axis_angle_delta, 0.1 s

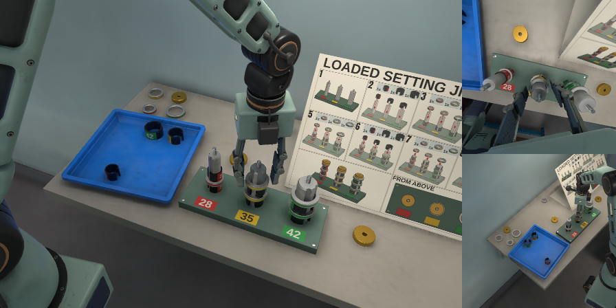R 376 -289 104, 0 -1 -100, 33 -94 1, 57. Base. Camera -133 -333 653, 70 14 -70, 22 -98 2

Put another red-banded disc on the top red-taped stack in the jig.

position: 0.0 0.0 0.3
